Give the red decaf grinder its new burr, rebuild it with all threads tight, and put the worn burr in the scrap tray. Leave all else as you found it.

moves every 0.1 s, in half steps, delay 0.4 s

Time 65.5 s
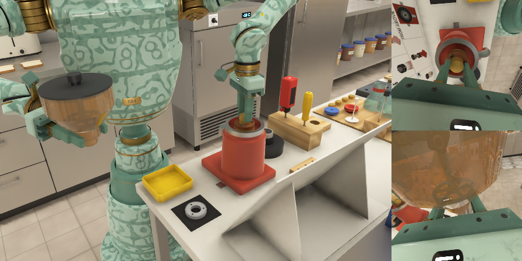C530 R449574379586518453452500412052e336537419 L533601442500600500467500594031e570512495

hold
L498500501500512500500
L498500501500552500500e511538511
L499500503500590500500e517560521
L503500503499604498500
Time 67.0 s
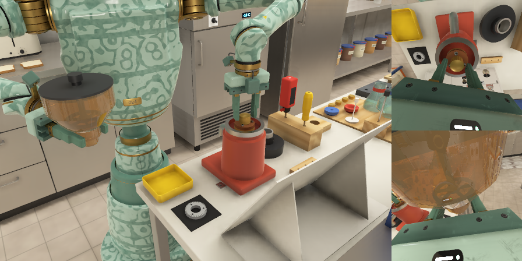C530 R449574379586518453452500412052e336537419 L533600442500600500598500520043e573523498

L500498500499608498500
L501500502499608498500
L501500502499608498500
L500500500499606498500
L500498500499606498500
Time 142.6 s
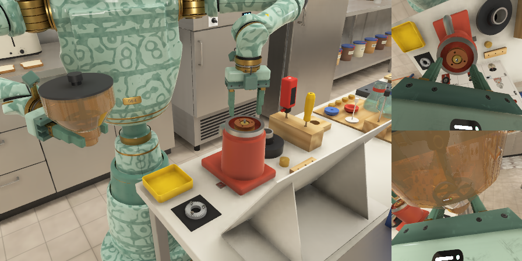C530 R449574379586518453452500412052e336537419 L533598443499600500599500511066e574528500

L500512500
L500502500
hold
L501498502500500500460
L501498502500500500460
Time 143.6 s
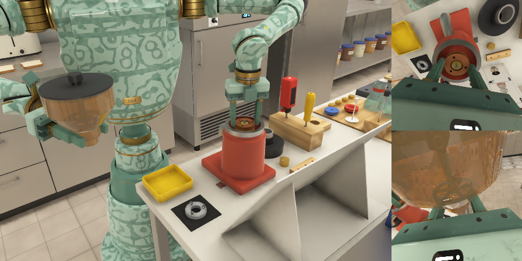C530 R449574379586518453452500412052e336537419 L534606443500600500599500510057e573531499

hold
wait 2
L501488502
L499474503
L496444502
L492422501500502500500
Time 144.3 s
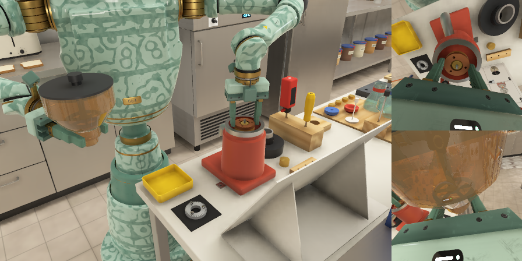C530 R449574379586518453452500412052e336537419 L533606442500600500599500510057e573531499

L461444499500512500500
L428482493502522499500
L411512489502524499500e476492421
L407530489500524500500
L406536492498526501500
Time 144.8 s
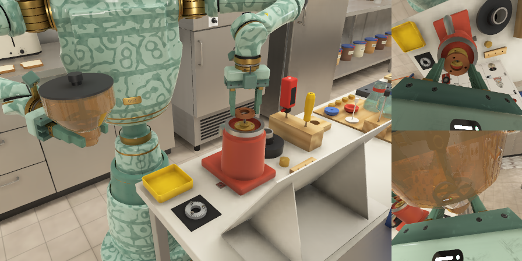C530 R449574379586518453452500412052e336537419 L533595442500600500599500510057e574527501

L406536493499526503500
L406536492499526503500
L407538491498526501500
L412546491500526500500
L421558492500526500500
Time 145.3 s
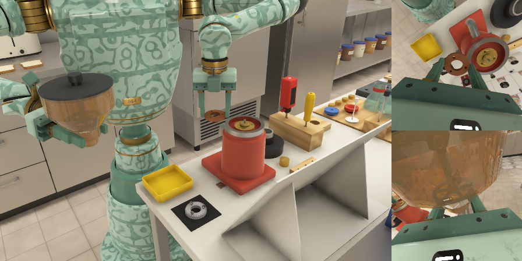C530 R449574379586518453452500412052e336537419 L510598440501600500599499488057e566527480

L437572494499518503500
L453584496499510503500
L472592496
L488590498
L498556501
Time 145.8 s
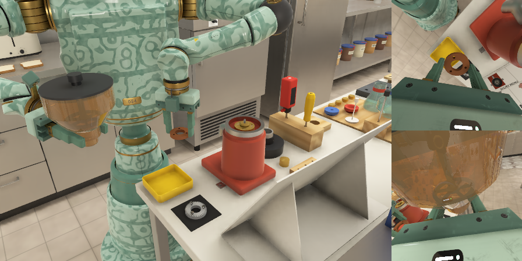C530 R449574379586518453452500412052e336537419 L485611437501600501593499463057e550536459

L501518502
hold
hold
hold
hold
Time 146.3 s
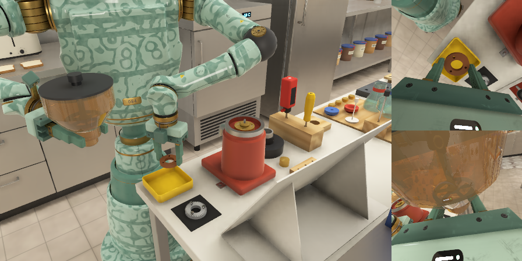C530 R449574379586518453452500412052e336537419 L478633436500600501591500459057e542552456

hold
L492524482
L487550464
L488558470498500501500
L494552485
L498536496
L500522500
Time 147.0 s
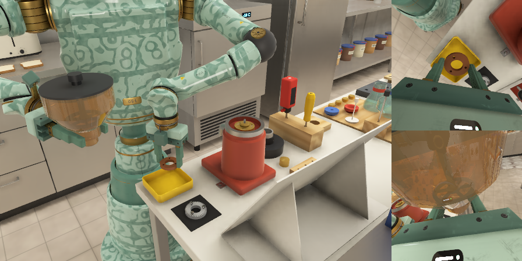C530 R449574379586518453452500412052e336537419 L478635435500600501591500459057e541553456

L499518503
L498514501
L500506500
hold
hold
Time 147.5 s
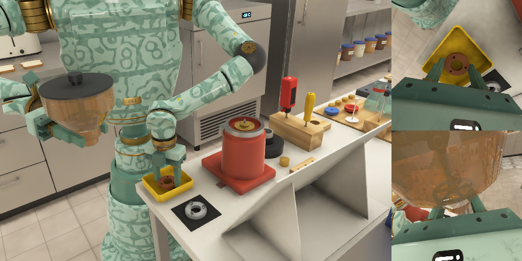C530 R449574379586518453452500412052e336537419 L476648431500600500591500459057e536561457

L501504502500500500510
L501504502500500500507
hold
hold
L500478500
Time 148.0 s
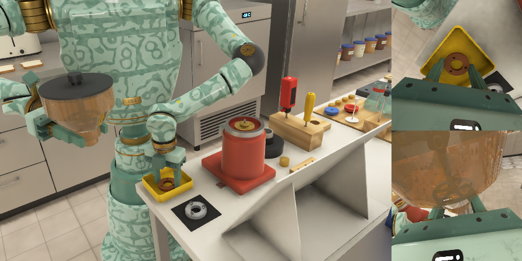C530 R449574379586518453452500412052e336537419 L476649431500600500591500459060e535562457

L501440502
L511428489
L526444470
L540470451500500500506
L549492436
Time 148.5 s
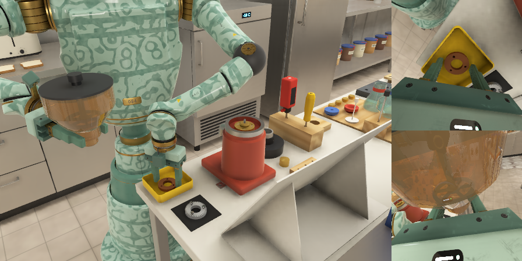C530 R449574379586518453452500412052e336537419 L476646431500600500591500459064e536562457

L553504428
L554508428
L552516433
L546528440
L533526458
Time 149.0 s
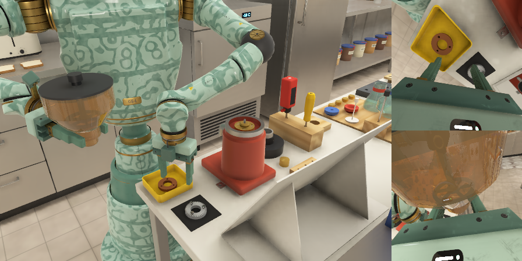C530 R449574379586518453452500412052e336537419 L486637418499600500591501459070e541553456

L515514483
L503502497
hold
hold
hold
